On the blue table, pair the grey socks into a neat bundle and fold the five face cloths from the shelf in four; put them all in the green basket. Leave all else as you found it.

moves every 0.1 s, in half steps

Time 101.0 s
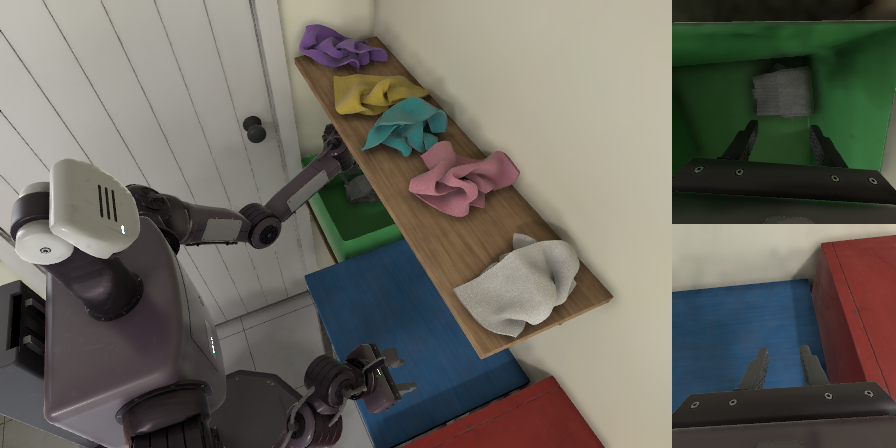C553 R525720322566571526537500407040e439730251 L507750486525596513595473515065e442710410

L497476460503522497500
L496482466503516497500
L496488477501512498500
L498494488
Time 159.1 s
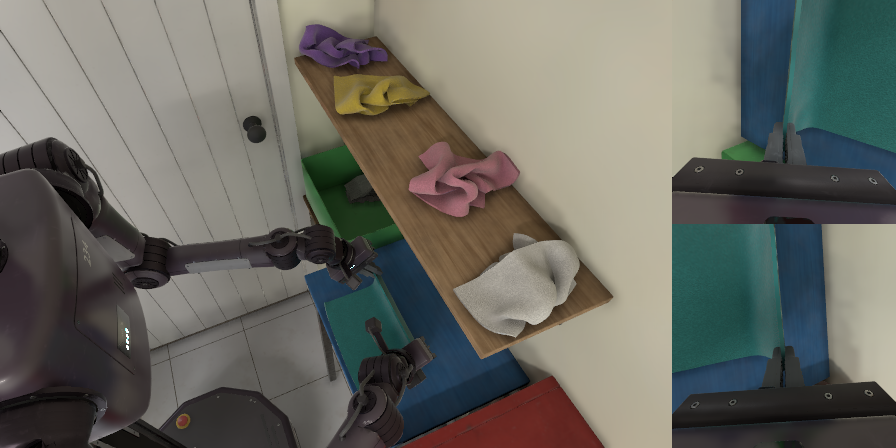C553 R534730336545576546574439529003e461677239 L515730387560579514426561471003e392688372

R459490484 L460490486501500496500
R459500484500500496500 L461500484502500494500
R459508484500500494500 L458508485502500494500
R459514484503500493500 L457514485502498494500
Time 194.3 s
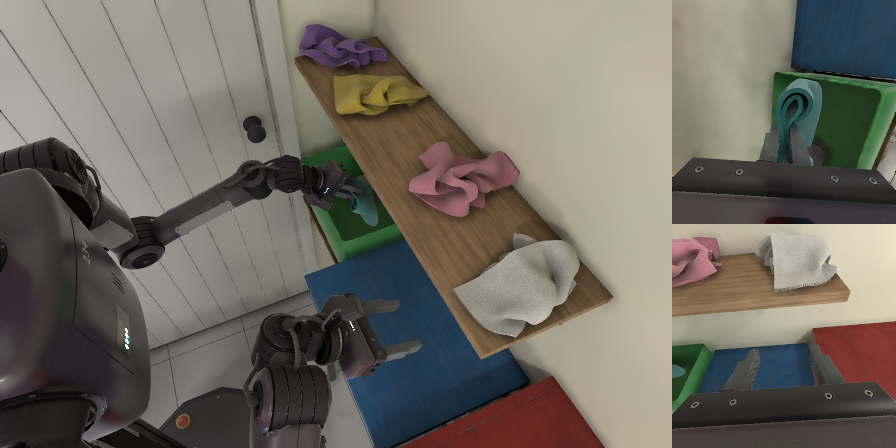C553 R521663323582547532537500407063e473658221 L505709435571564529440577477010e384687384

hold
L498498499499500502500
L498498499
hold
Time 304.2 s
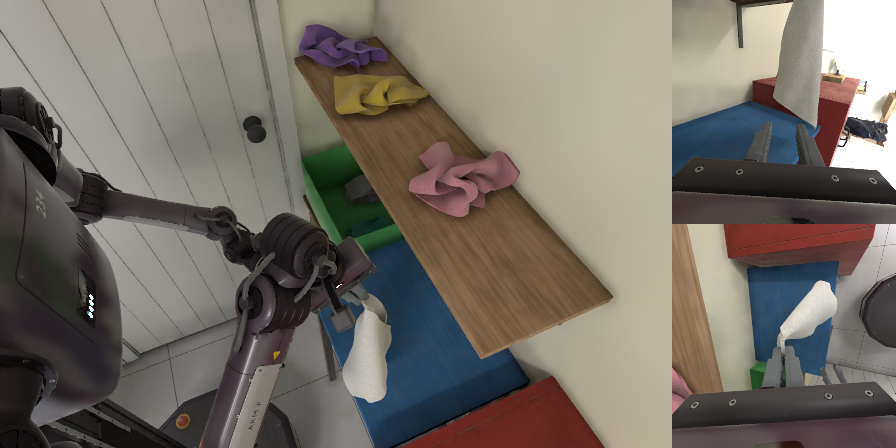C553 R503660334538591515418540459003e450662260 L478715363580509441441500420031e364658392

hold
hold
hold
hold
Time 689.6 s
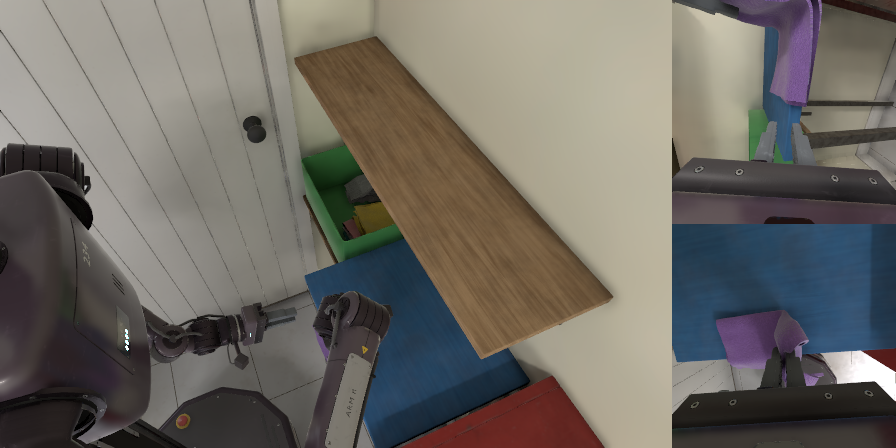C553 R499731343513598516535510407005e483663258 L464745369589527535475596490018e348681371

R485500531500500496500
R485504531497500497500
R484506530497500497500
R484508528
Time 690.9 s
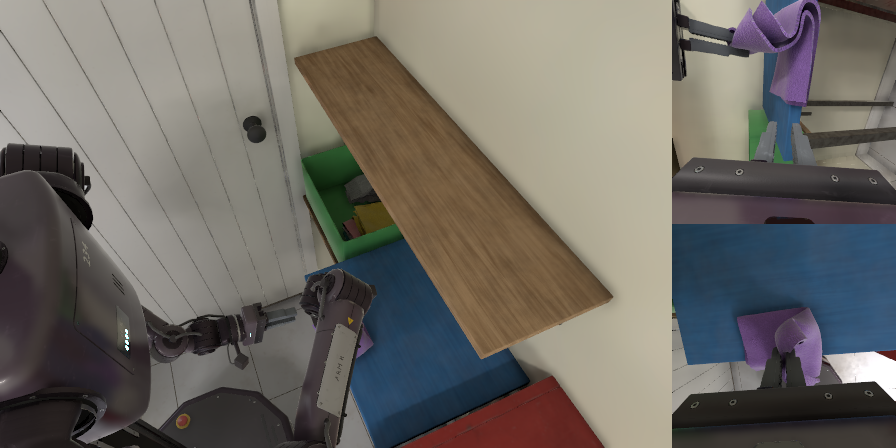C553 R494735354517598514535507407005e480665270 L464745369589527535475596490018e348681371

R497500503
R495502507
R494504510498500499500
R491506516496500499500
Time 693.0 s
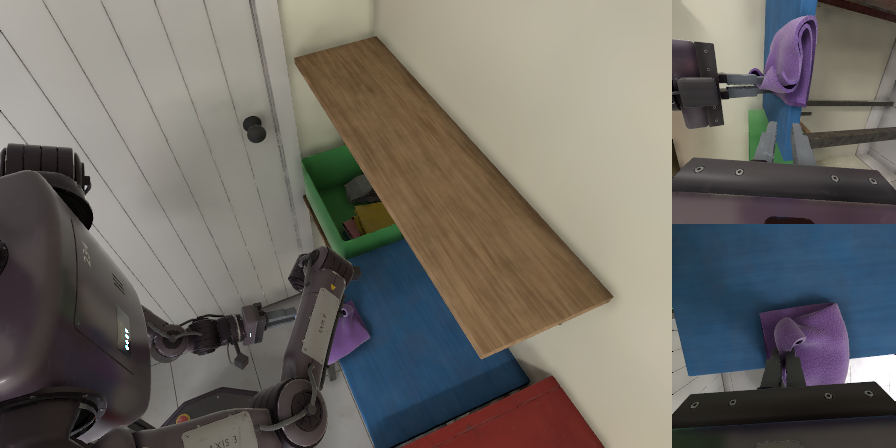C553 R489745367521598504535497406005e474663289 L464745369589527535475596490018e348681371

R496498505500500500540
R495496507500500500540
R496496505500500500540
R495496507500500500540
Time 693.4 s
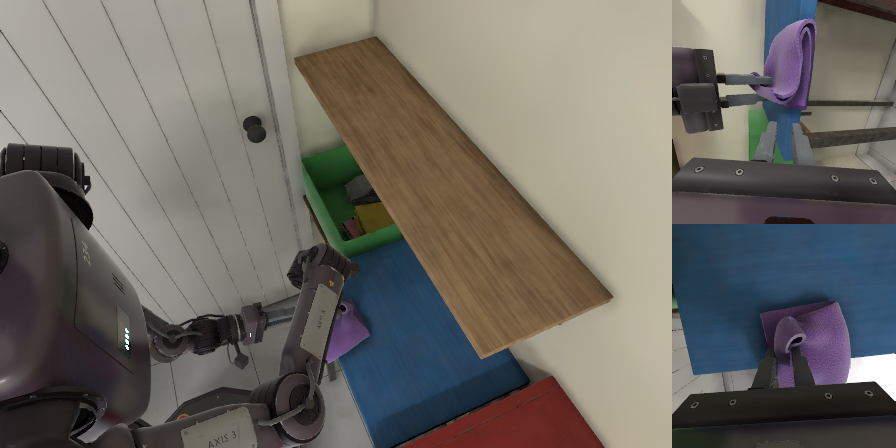C553 R488744369520598504535496406026e474663291 L464745369589527535475596490018e348681371

R495498507500500500527
hold
hold
hold
hold
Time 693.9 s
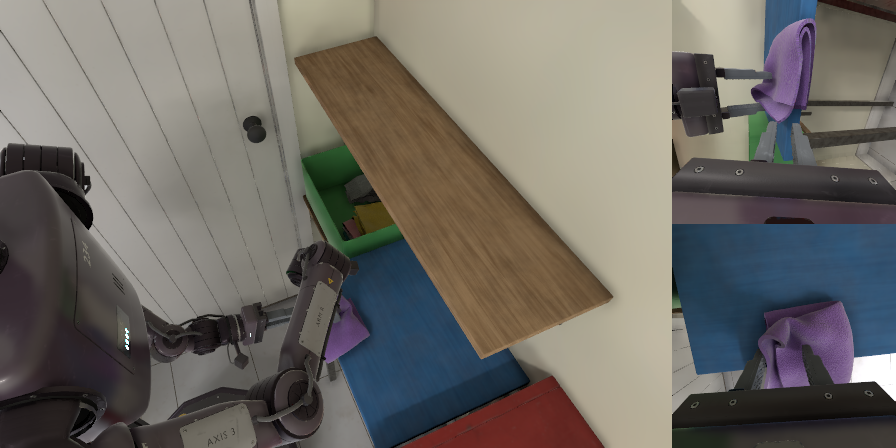C553 R488744370520598504535496406046e473662292 L464745369589527535475596490018e348681371

R499498497
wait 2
R496496505
R493492512
R491486516503500499500
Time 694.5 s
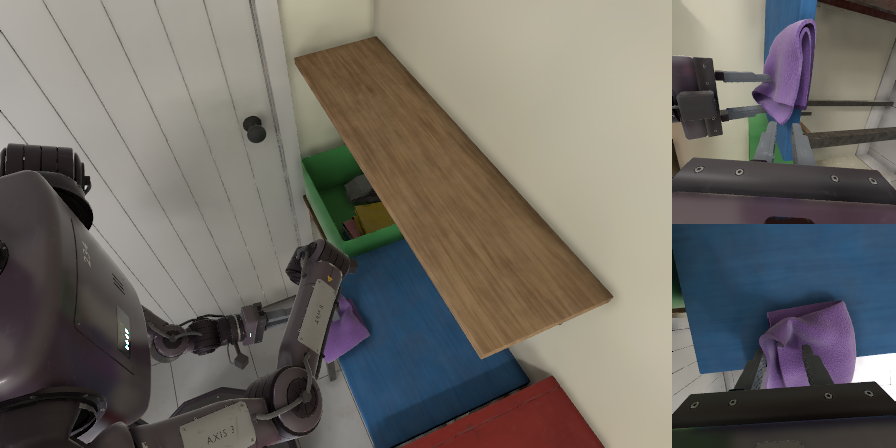C553 R487744371520598504535496406046e473662294 L464745369589527535475596490018e348681371

R492480514
R494472509504498500500
R496468505506500502500
R500468500506500500500
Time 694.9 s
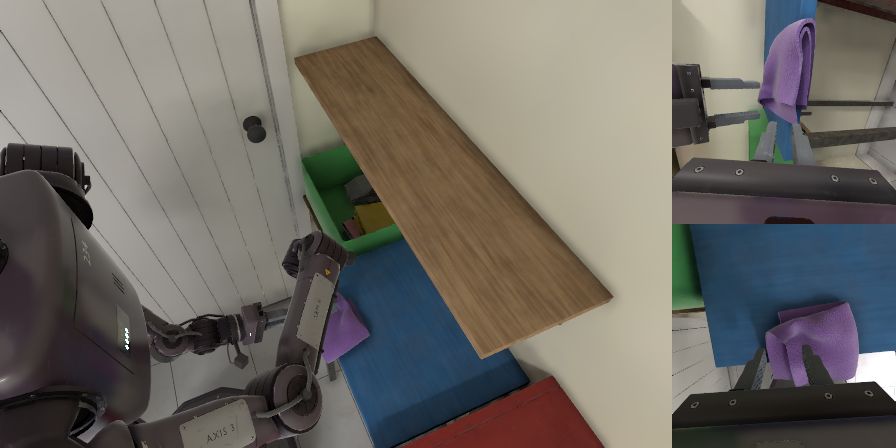C553 R486738374520598507535499406046e473661294 L464745369589527535475596490018e348681371

R501468498507500499500
R503470493508500497500
R505474487508500497500
R507474481508500497500
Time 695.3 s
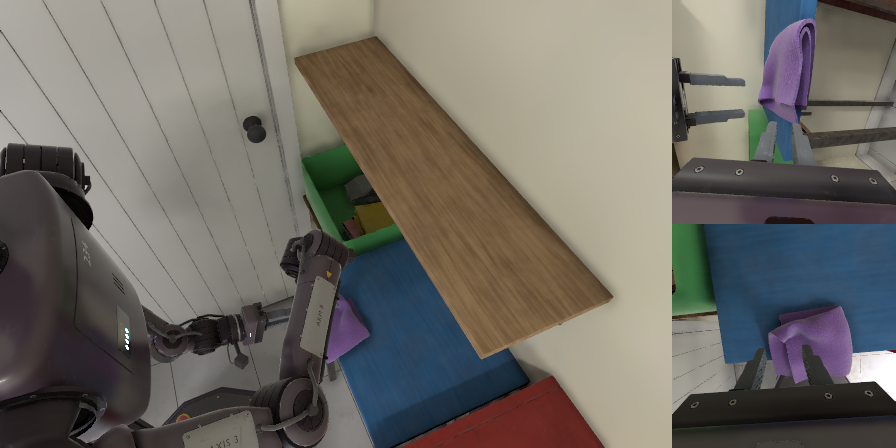C553 R487732373522597513536504407046e475662289 L464745369589527535475596490018e348681371

R509474478509500495500e518498466
R510478476507500494500
R512482477506500496500
R508488480505500498500
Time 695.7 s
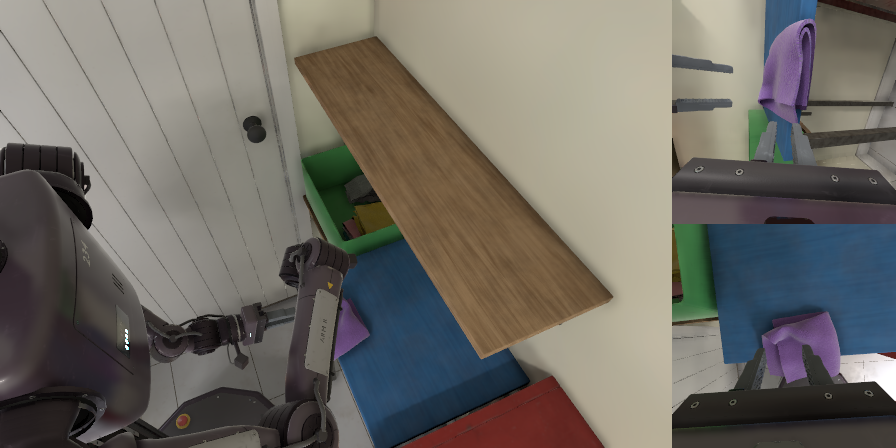C553 R489727369525595518536508407046e479662281 L464745369589527535475596490018e348681371

R506492485
R501494492
hold
hold
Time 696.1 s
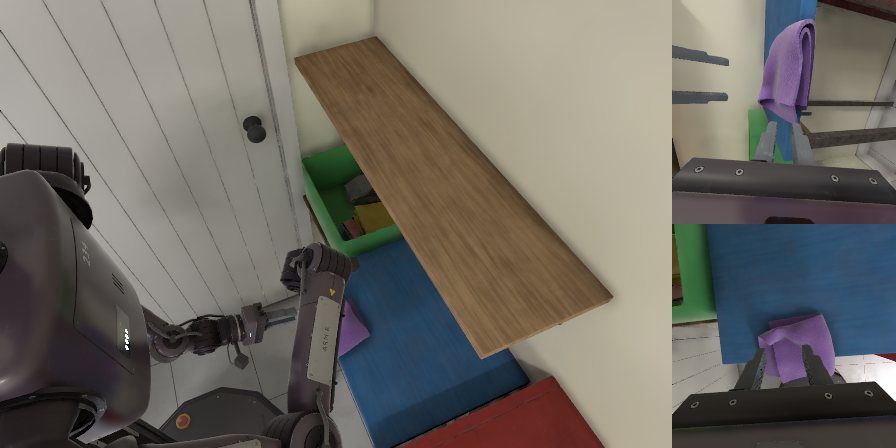C553 R490726367526595519536509407046e480663279 L464745369589527535475596490018e348681371

hold
R504490489503500497500 L500494496501500498540
R509480478504500495500 L499486491501500498540
R512472466505498493500 L501480487501500498540
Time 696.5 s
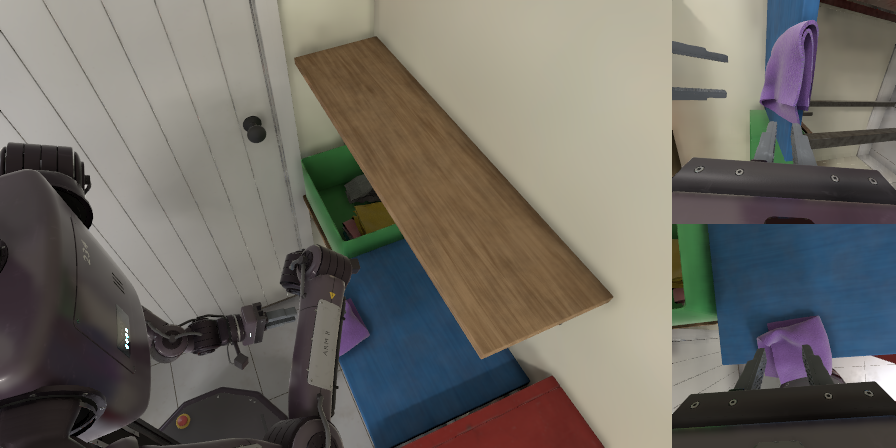C553 R491724365528594520536510407046e480663276 L464744368590527535475596490018e348681371

R515464458507498492500 L501476486501500496540
R516462455507498492500 L502474484502500494540
R515462452506496491500 L504474484501500496537
R515464452506496491500 L503478486501500496500
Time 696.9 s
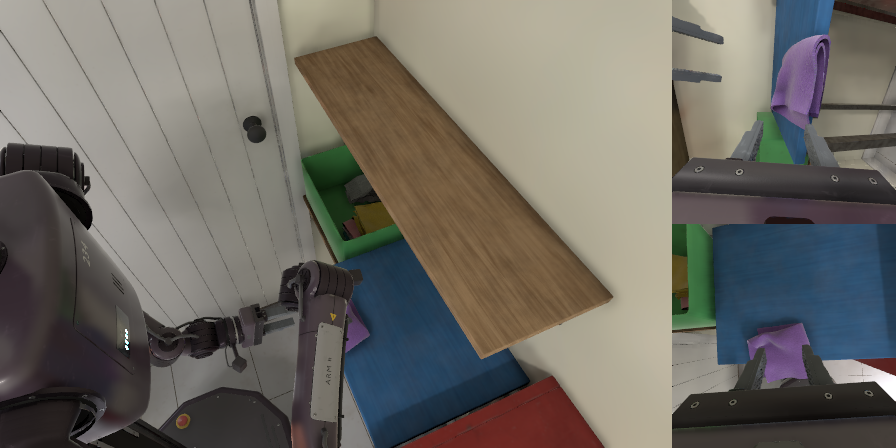C553 R495716355533591526539512409046e483663264 L465739365590524536478597491058e347680370

R516466455507498492500 L503478488501500496500
R515468452507498492500 L503478488501500496500
R515468452506496491500 L503480488501500496500
R513468451504496489500e507480438 L503480488501500496500
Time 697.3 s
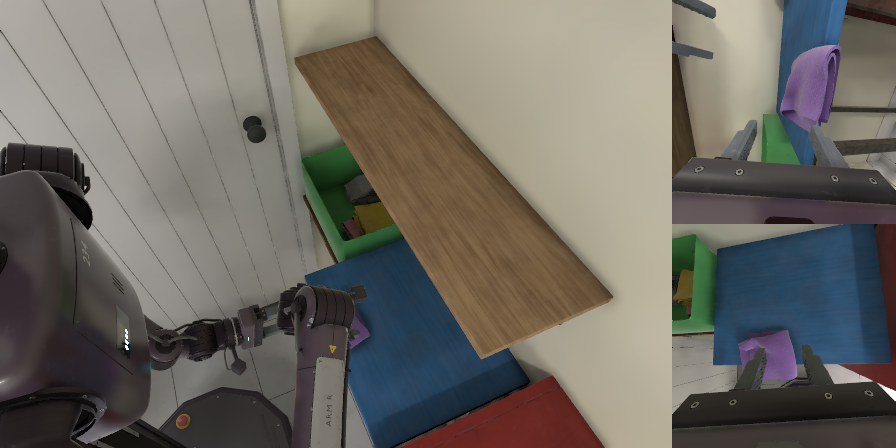C553 R498709345538587531542514410046e484661251 L466734363591521536481598492068e347680369

R516468450505498487500 L503480488
R515470448503498486500 L504482491501500498500
R513472447503498486500 L504484491501500496500
R515472448503498486500 L504484491
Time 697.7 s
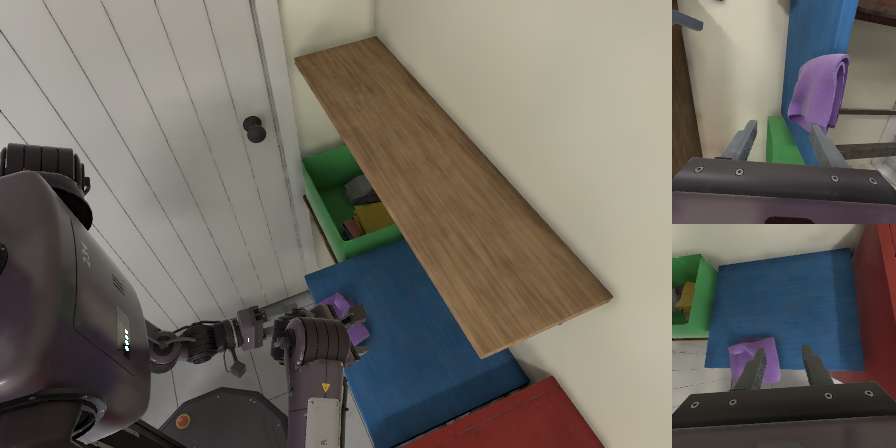C553 R502703334546582535545513411046e483656236 L467731361591519536482598493068e347681368

R513474447503496486500 L504484491
R510478452503496488500 L505486493501500498500
R508480458503498488500 L505490493
R506484468504500491500 L502492494501500498500
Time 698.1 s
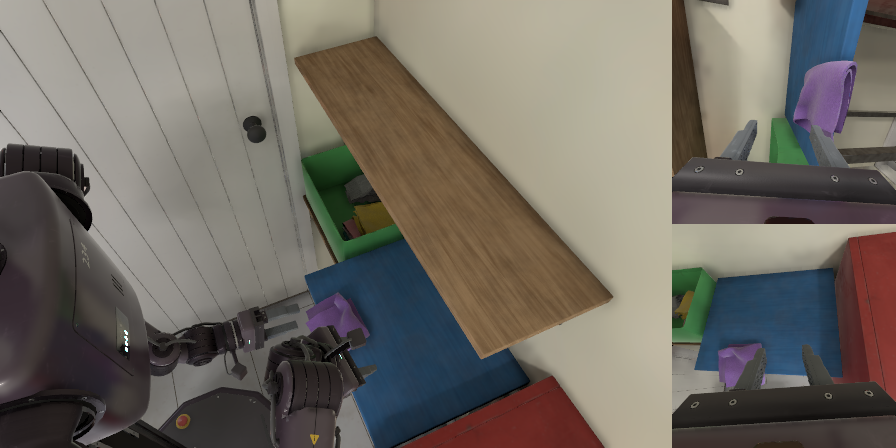C553 R505698323552576538548510413046e479649220 L468728359592518536483598493068e347681368

R503490477502500494500 L501494498
R500494489
hold
hold
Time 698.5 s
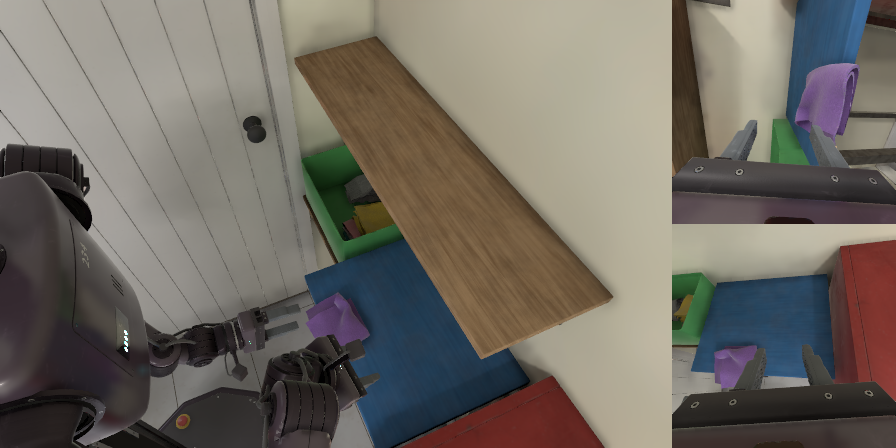C553 R505697320554575539548510413046e477646215 L469727358592517536484598494068e348681367

hold
hold
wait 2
R495500502
hold
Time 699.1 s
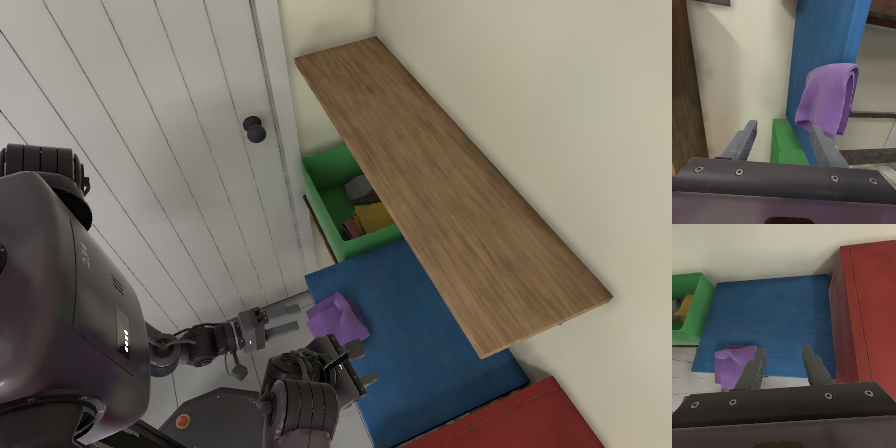C553 R505697320554575538548510413046e477647215 L469727358592517536484598494068e348681367

hold
hold
R497502501 L498502499
R497512501e503510499 L498514499e503516499
R498528499e503526499 L497530501e503532499
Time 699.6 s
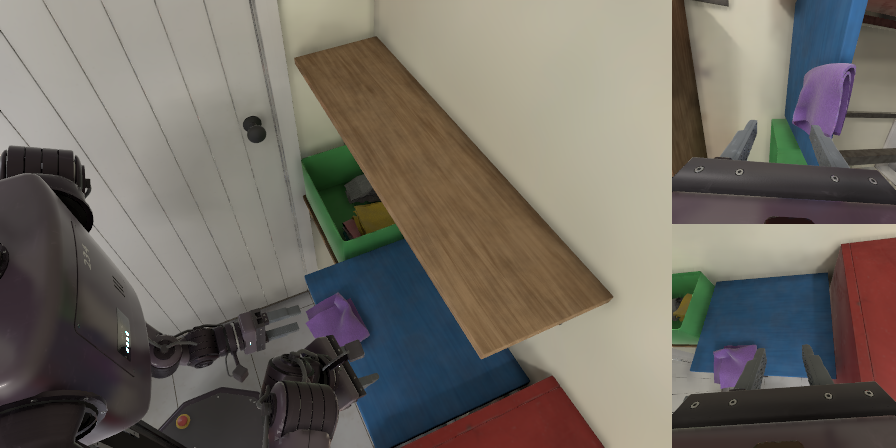C553 R505699320554575538548510413046e477647215 L469730358592517536484598494068e348682367

R498544499e499538497 L497542501e503542499
R497550501e498540495 L497548501e503544497
R498546499e497540497 L498546499e503544497
R498538499e498540499 L498540499e503542499
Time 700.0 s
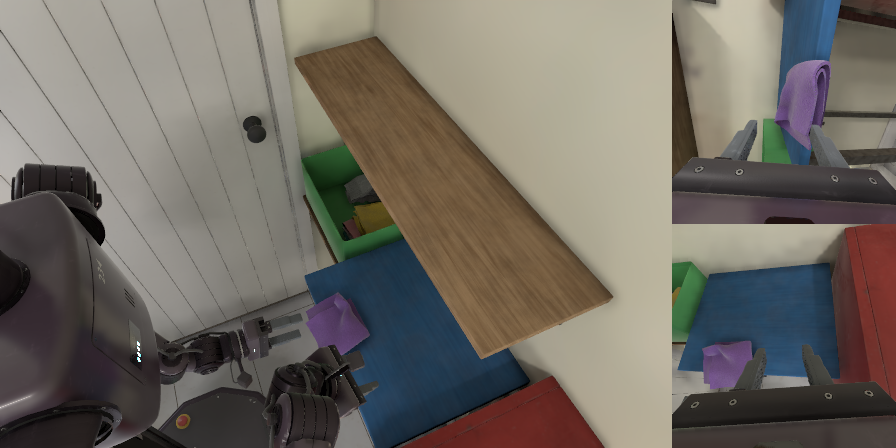C553 R505710320554575538548510413046e477656215 L469740358592517536484599494068e348691367

R497536501e500540500 L497536501e502540501
R497536503e502538501 L497536501e500540500
R497538501e502538501 L499538502e501540498
R499536502e500540500 L499538502e502540501
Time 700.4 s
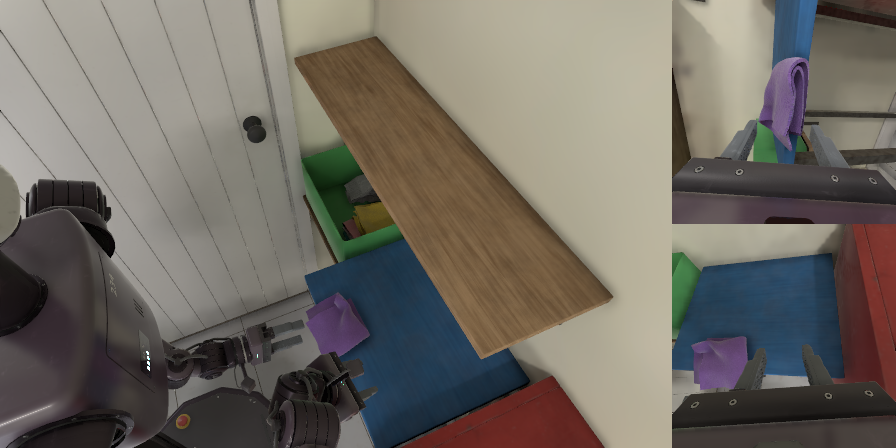C553 R505718320554575538548510413046e477665215 L469749358592517536484599494068e348700367

R498532499e501538503 L498532499e499538502
R497518501e505532504 L498518499e497532503
Re505516504 Le497516501
R497498501
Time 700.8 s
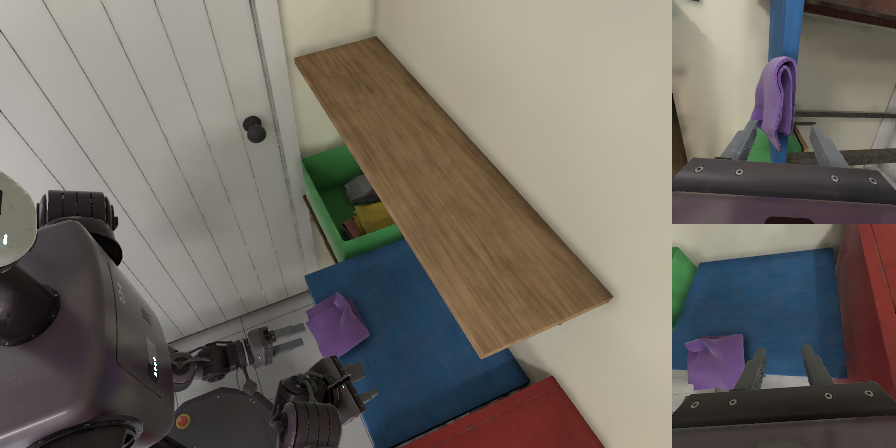C553 R505721320554575539548510413046e478671215 L469752358592517536484598494068e348706367

hold
hold
L497500501
L501500503
L507500505
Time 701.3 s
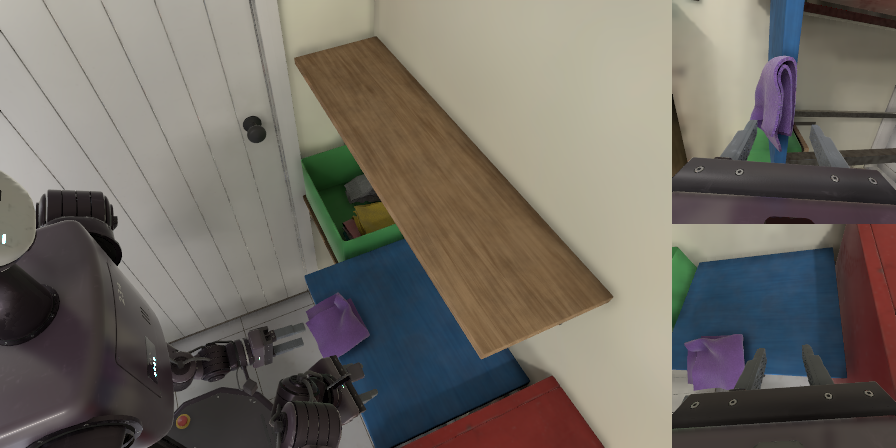C553 R505722320554575538548510413046e478671216 L469752359592517536484598494068e348706367

L515500506
L522498509
L526498510
L528498511
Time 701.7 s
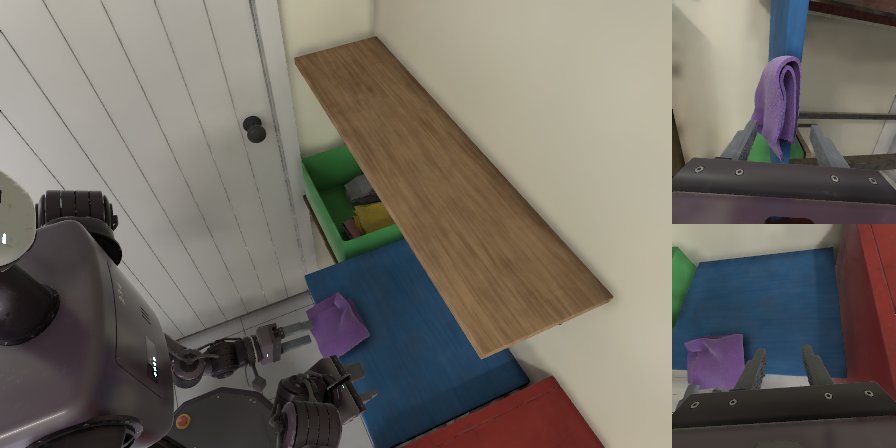C553 R505722320554575538548510413046e478671216 L474752360592517536484598494068e351707367

L528498511
L524498510
L519498507
L513498505
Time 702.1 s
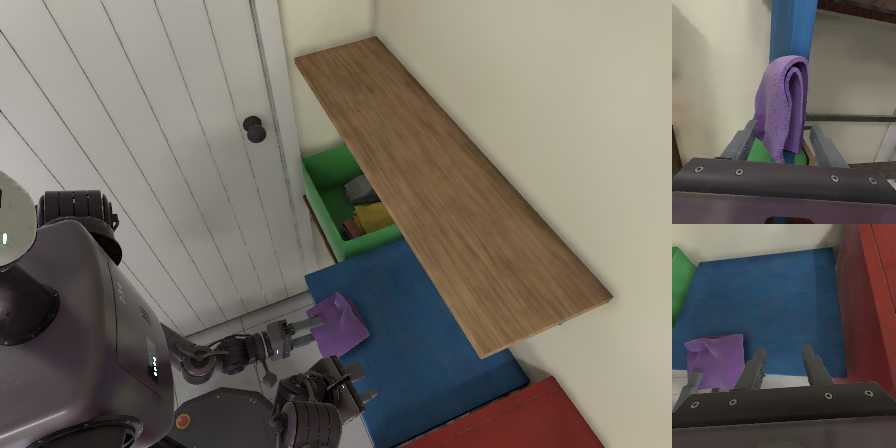C553 R505722320554575538548510413046e478671216 L480752362592517536484599494068e355709367

L507498505
hold
L499500502
hold
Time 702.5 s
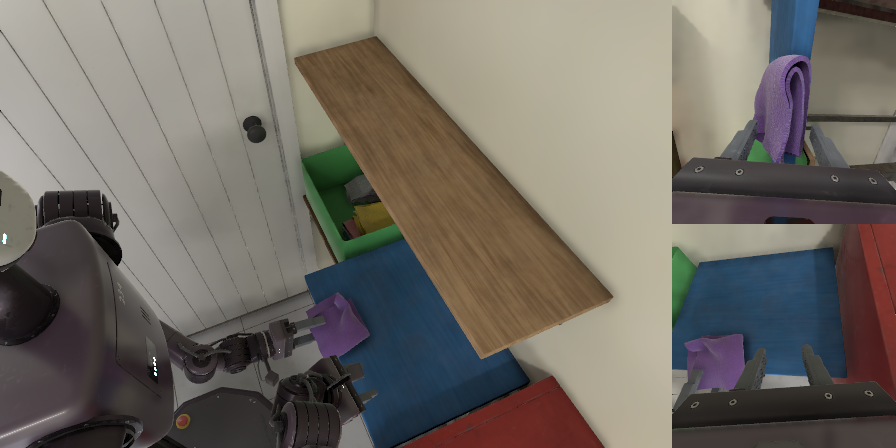C553 R505722320554575538548510413046e478671216 L481752363592517536484598494068e355709368

hold
L498496499501500498460
L498496499501500498460
L497496501500500500460
L499494502
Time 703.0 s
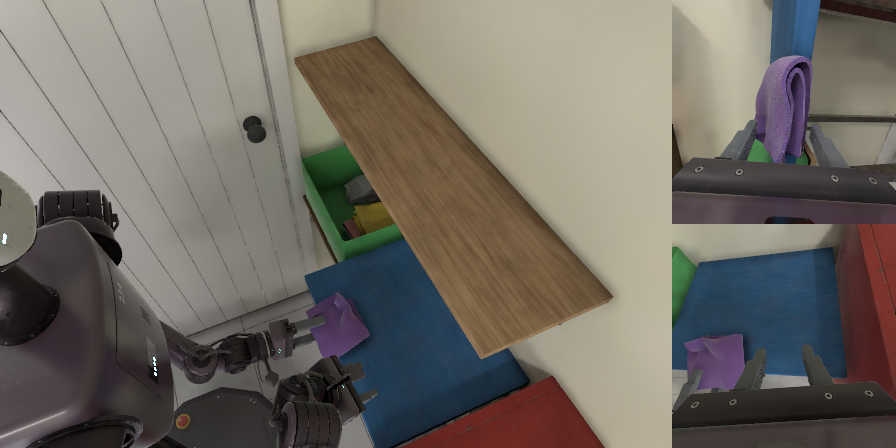C553 R505722320554575538548510413046e478671216 L481751363592517536484599494068e355709368

hold
L500496500500500500460
L498496499500500500460
L498496499500500500490
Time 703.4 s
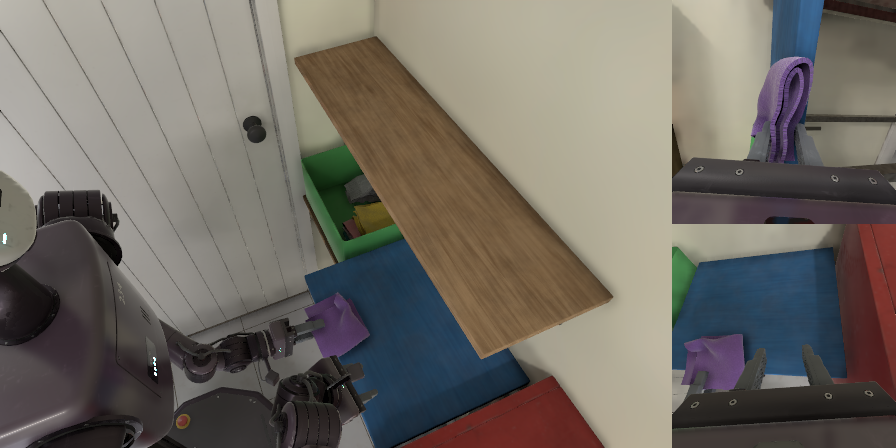C553 R505722320554575538548510413046e478671216 L481751363592517536484599494028e355709368

L497498501500500500490
L497498501500500500490
L497498501500500500490
hold
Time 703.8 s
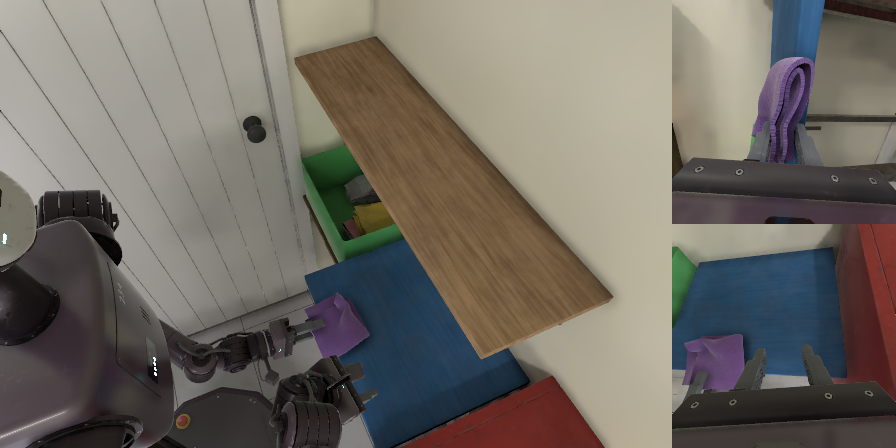C553 R505722320554575538548510413046e478671216 L481750363592517536484598494028e355709368

hold
L498500499501500498490
L498500499500500500490
L497500501500500500491
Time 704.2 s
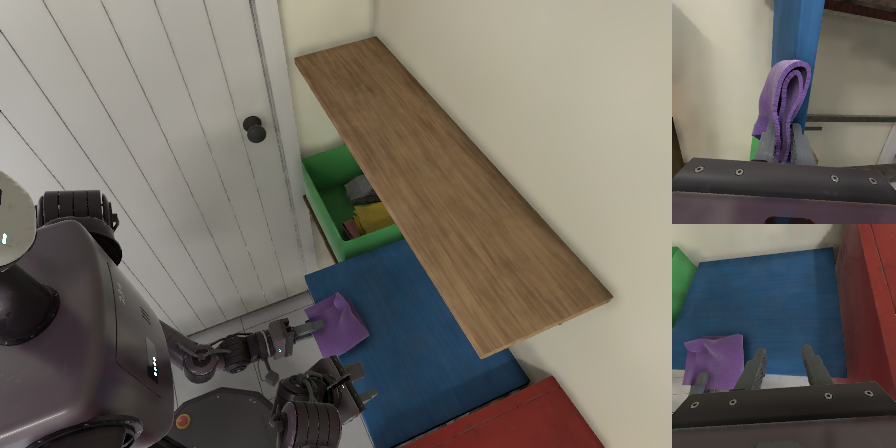C553 R505722320554575538548510413046e478671216 L481750363592517536484599494017e355709368

L497500501500500500491
L497500501498500499492
L498500499497500501494
L498500499499500502494
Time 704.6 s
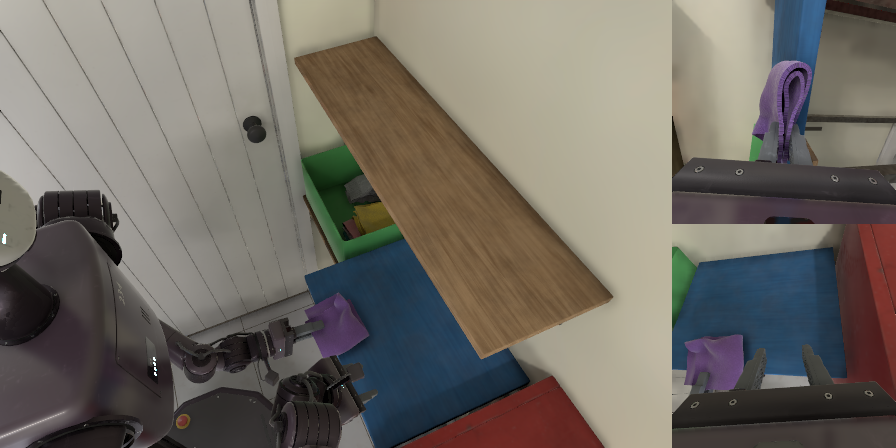C553 R505722320554575538548510413046e478671216 L481750363592517536485599494012e355709368

L497500501500500500494
hold
hold
L498488499499500502500
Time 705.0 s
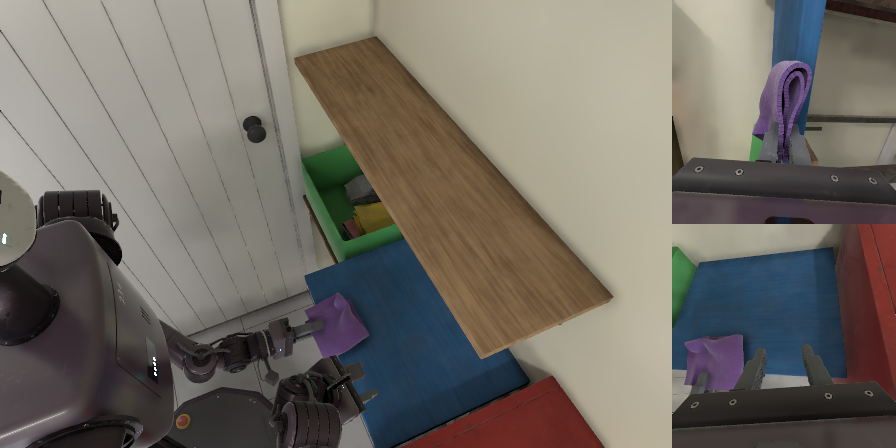C553 R505722320554575538548510413046e478671216 L481750363592516536485599494011e355709368

L498472499
L499456502499500502500
L499446502499500502500
L499442502499500502500
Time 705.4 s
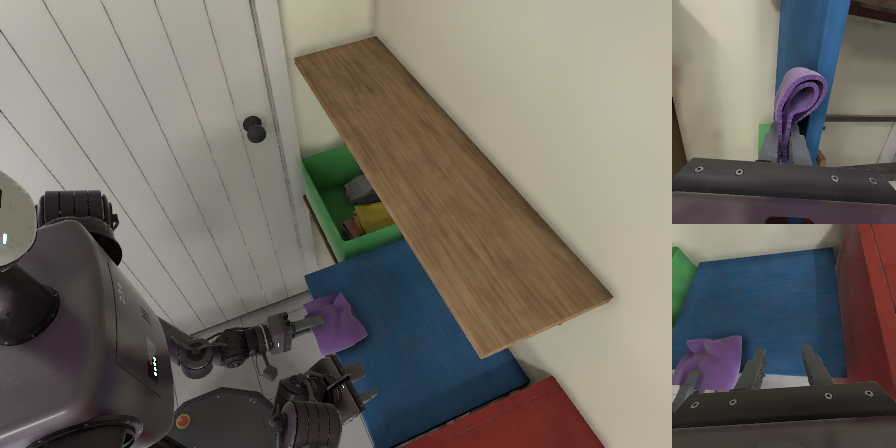C553 R505722320554575538548510413046e478671216 L481742363591518536483598493011e353708369

L501444503499500502500
L502448505499500504500
L501452507499500504500
L500454515498500506500
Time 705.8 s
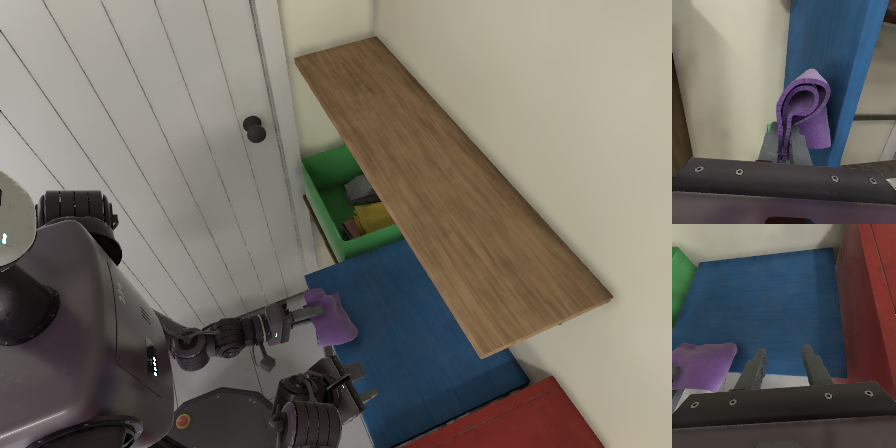C553 R505722320554575538548510413046e478671216 L482730364591521536480598492011e352708371

L500454526497500507500
L501454535497500507500
L503454540498500506500
L503456546498500506500
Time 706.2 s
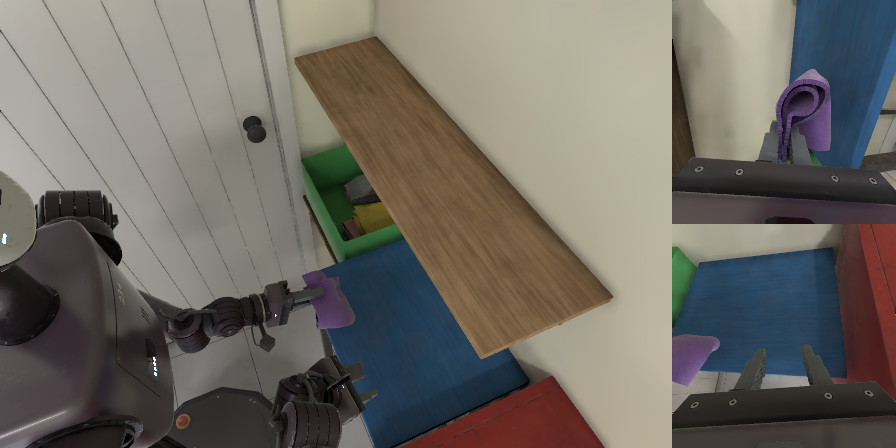C553 R505722320554575538548510413046e478671216 L482721371590527535475596491011e351707375

L503458553497500507500
L502462555497500507500
L504466555495498507500
L504470555497498507500
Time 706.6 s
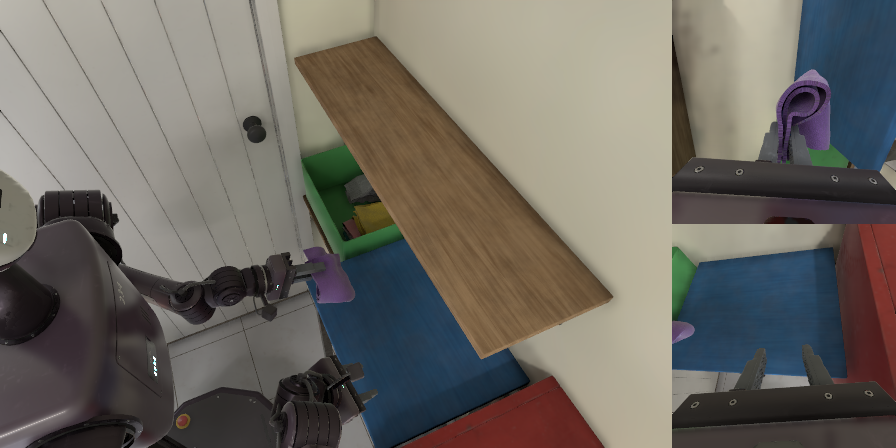C553 R505722320554575538548510413046e478671216 L484712382588532535470595488011e352705382

L504474555497500507500
L504482553496500509500
L508488551496500509500
L508492549497500507500
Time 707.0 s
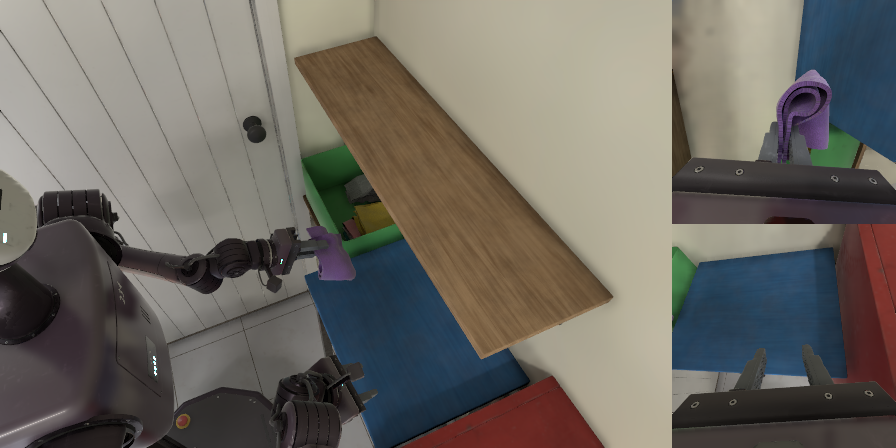C553 R505722320554575538548510413046e478671216 L485708394586538534465593486011e353703391

L508494549497500507500
L510496551497500507500
L511496552497500507500
L513496555497500507500e512494524
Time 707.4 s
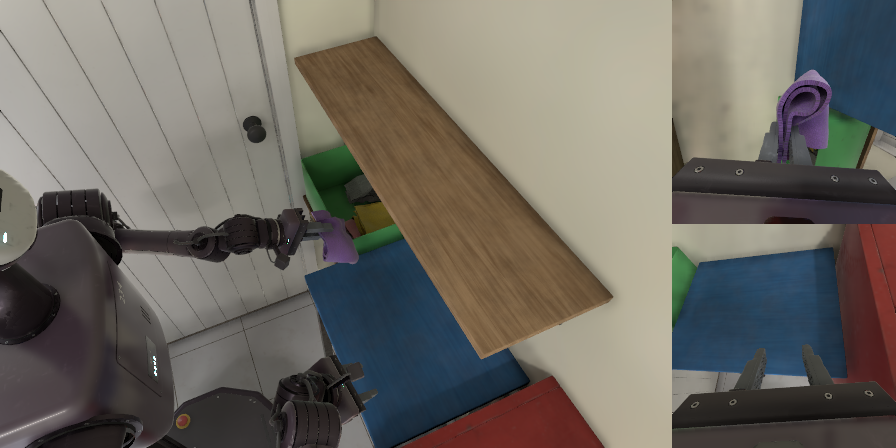C553 R505722320554575538548510413046e478671215 L488707406584543534460590484011e354700398

L514498555497500507500
L514498555495502507500
L515498553495502507500
L517498554497500507500
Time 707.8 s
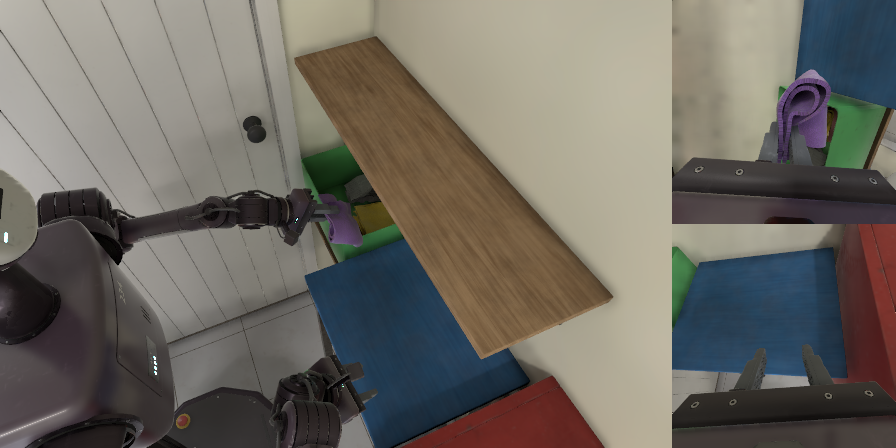C553 R505722320554575538548510413046e478671216 L492707418582547532456588482011e359701400

L520498553499500508500
L520500551496500509500
L520500551496500509500
L522498548497500507500
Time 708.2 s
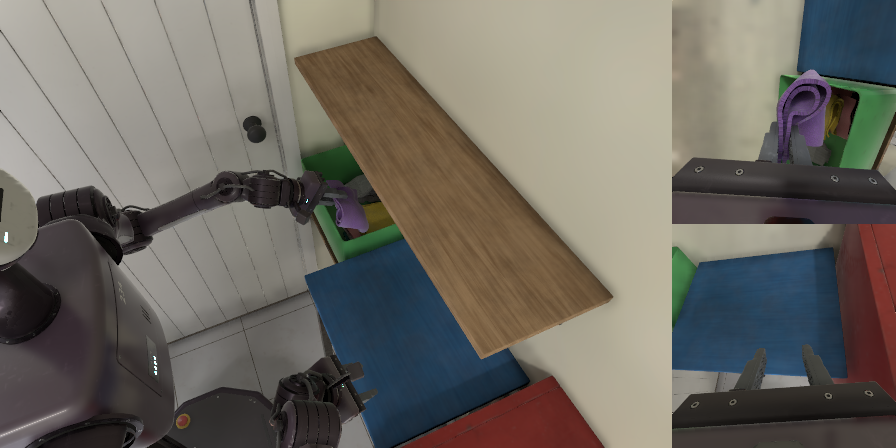C553 R505722320554575538548510413046e478671216 L497707430579553532451585481011e368702404

L525498545497500507500
L526500543496500509500
L527504541496500509500
L530510538496500511500
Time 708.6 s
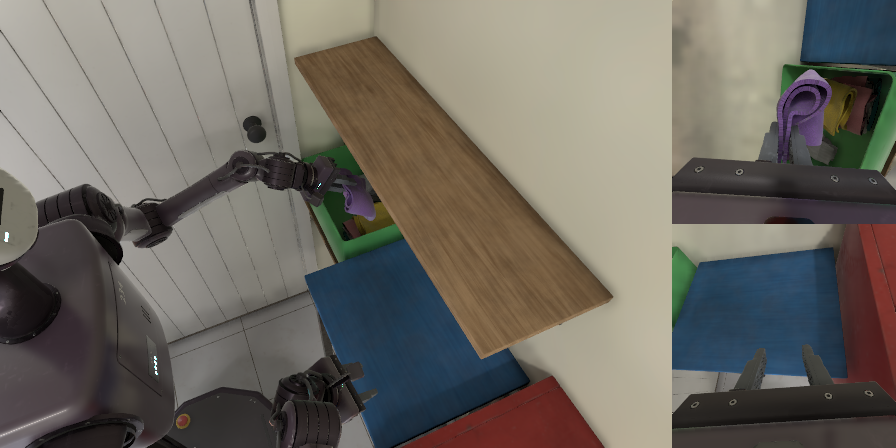C553 R505722320554575538548510413046e478671216 L503708440576558530446582479011e379701408

L531516536495500513500
L531524536495500513500
L533528535495500513500
L533530530495500513500
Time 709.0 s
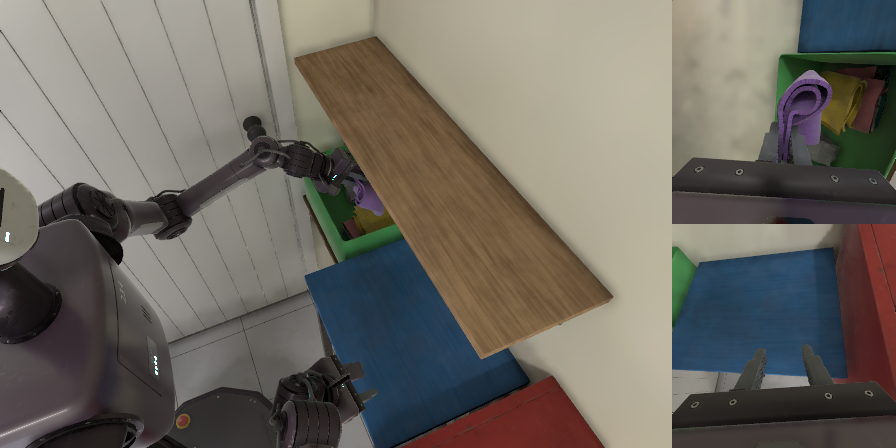C553 R505722320554575538548510413046e478671215 L511713449570566528439575476011e392697411

L533532526497500514500
L530536521496500516500
L528536516494500515500
L525536512494500515500
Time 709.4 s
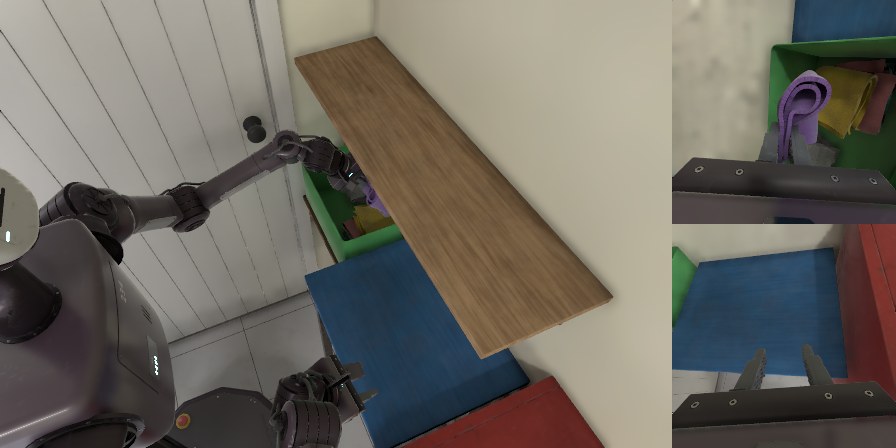C553 R505722320554575538548510413046e478671215 L518721454563574525431568473011e403693413

L522534509495500513500
L515526506496500509500
L507518503497498507500
L502508501
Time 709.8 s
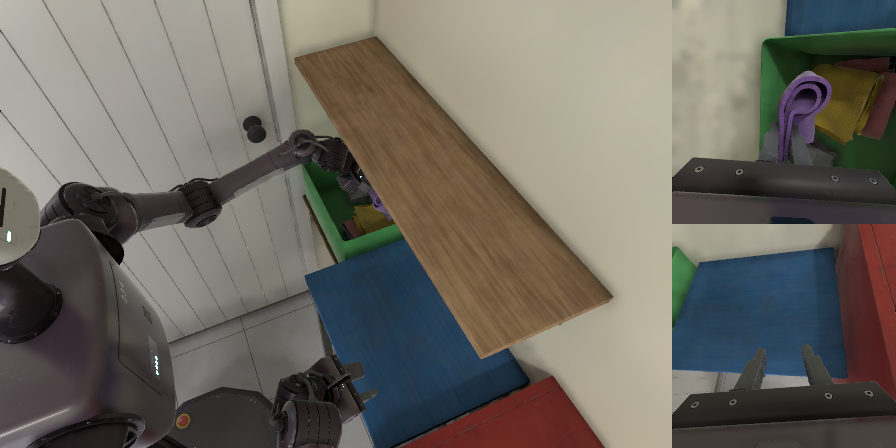C553 R505722320554575538548510413046e478671215 L522728456557579523427562471011e410690413

hold
hold
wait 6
L499498497
L503500499
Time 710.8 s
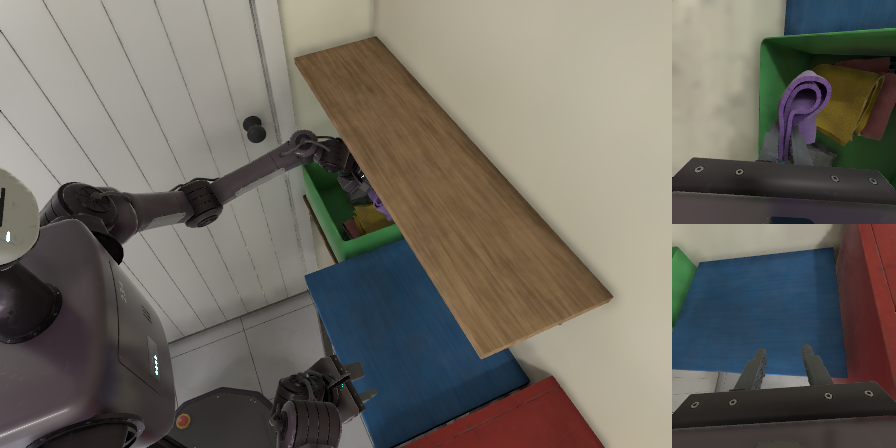C553 R505722320554575538548510413046e478671215 L522728456557579523427561471011e411690413

L506502500499500502500
L508504501
L508504501
L506506502501502503500
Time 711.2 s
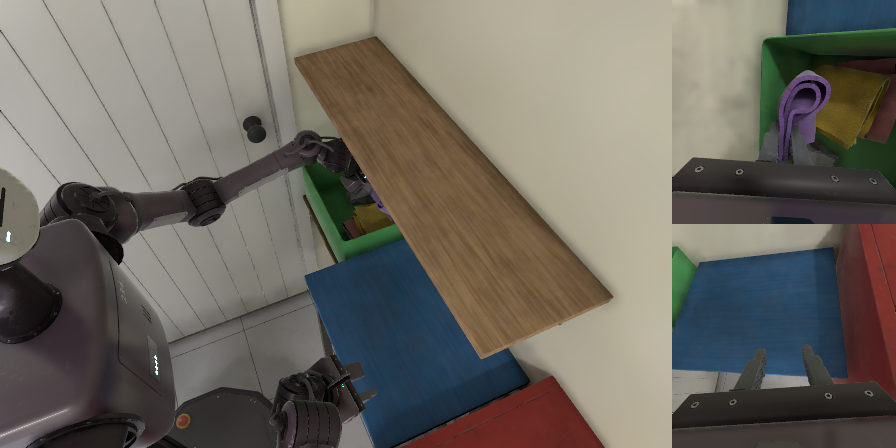C553 R505722320554575538548510413046e478671215 L525729457557579522426561470011e413689413

L504504501
L504504500499500504500
L506506500
L504506500
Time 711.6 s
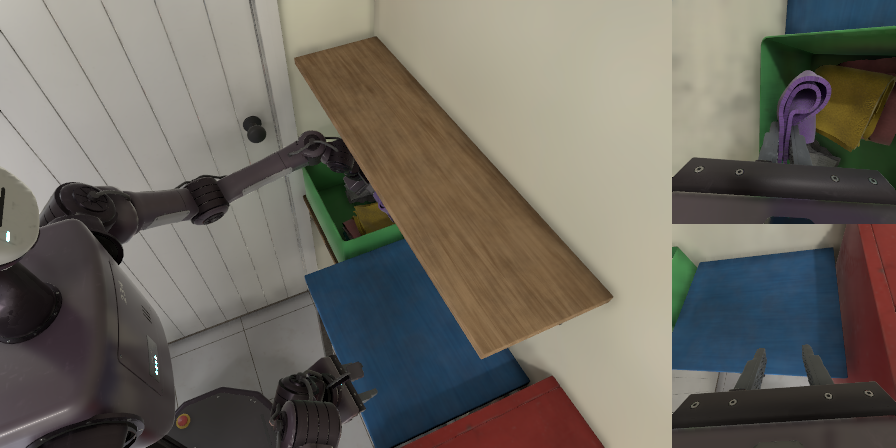C553 R505722320554575538548510413046e478671215 L526731457555580522425560471011e415687413

L503506499499500502500
L501510498499500504500
L499510497499500504500
L493508497499500504500
